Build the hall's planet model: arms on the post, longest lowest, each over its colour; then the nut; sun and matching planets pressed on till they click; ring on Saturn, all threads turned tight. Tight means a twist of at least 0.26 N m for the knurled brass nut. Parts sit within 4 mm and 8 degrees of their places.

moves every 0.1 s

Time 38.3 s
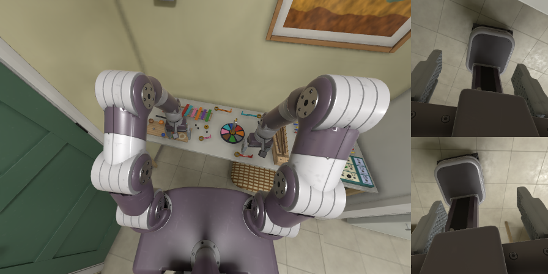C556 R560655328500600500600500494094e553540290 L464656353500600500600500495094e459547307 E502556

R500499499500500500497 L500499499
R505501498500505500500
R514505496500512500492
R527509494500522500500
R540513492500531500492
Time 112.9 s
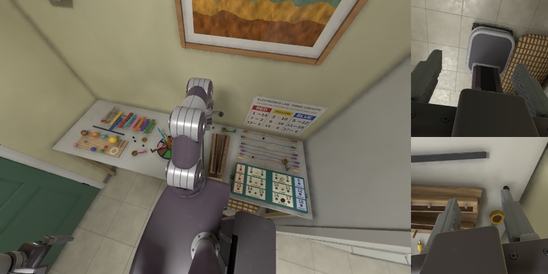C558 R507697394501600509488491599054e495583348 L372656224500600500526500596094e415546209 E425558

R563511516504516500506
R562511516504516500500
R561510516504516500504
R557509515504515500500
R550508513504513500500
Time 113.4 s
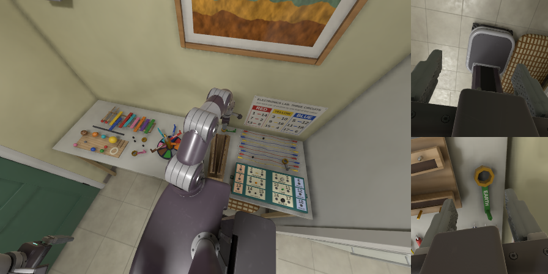C558 R538703402503599515517485597064e513596350 L372655224500600500526500596094e415546209 E425558

R538506509503510500500
R525504506502506500500
R512502503502503500500
hold
hold
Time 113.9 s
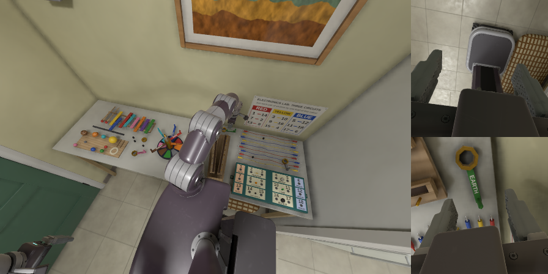C558 R547705405504598517525483595064e519603349 L372655224500600500526500596094e415546209 E425558

hold
R501509499500500499488
R502520500500499500462
R502533500500497500500
R502541500500497500496
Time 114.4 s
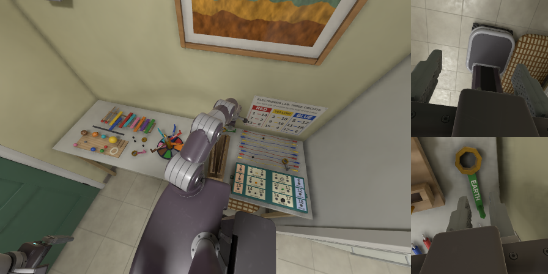C558 R548713405504599517523483596026e519611350 L372655224500600500526500596094e415546209 E425558

R501540499
R501532499501499500500
R500522499
R500514498
R500507499
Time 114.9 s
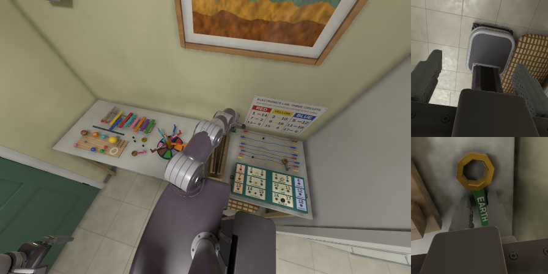C558 R548729405503599517521483596022e520628349 L372655224500600500526500596094e415546209 E425558

hold
hold
hold
R500499500500500499477
hold
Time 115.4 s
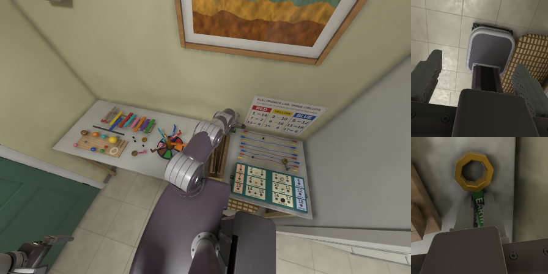C558 R548729405504599517521483596013e519629349 L372655224500600500526500596094e415546209 E425558

hold
hold
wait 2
R500495499
R500486499
R498473499
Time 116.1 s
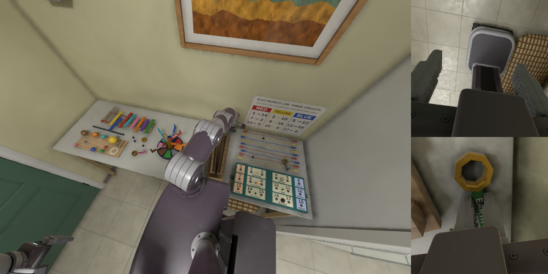C558 R548727405504598517521483596013e519626349 L372655224500600500526500596094e415546208 E425558

R495463497500502501500
R485462494499507501500
R471467488499512502500
R458472483498517502500
R451475480497521502500
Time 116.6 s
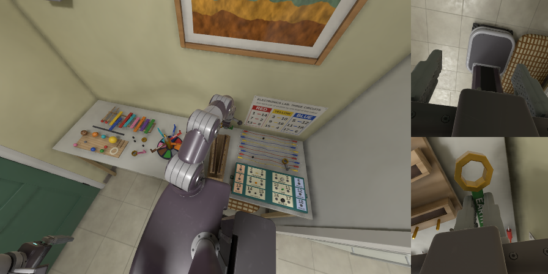C558 R539712402505599516533483593013e513602350 L372655224500600500526500597094e415546209 E425558

R447477479498522502500
R446478478498522501500
R446478478498522501500
R447479478498522501500
R447479478498523502500e465478486 Le499500500
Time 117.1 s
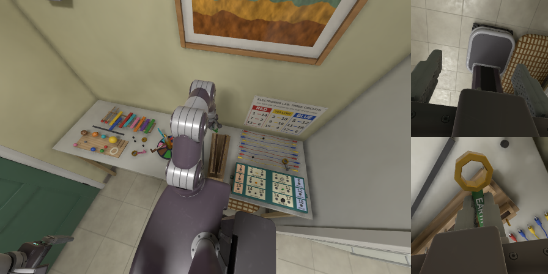C558 R511700391510599511567485573013e495584347 L372656224500600500526500596094e415546209 E425558

R446478478499523501500
R446478478499523501500
R446478477499522501500
R446478477499522500500
R447478477499523500500
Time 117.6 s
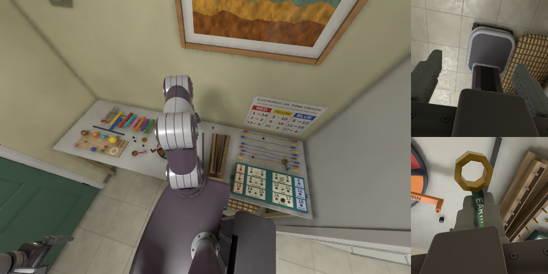C558 R480688379514599505592486536013e476573338 L372656224500600500526500596094e415546209 E425558

R447478478500523500500
R446478477500522500500
R449479478500521499500
R454481480500520499500
R463484484500516500500
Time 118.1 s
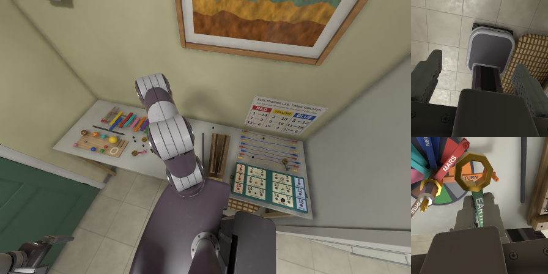C558 R453677369517598500598483497013e462567329 L372656224500600500526500596094e415546209 E425558

R474489488500511500500
R485493493500507500500
R493496497
hold
hold
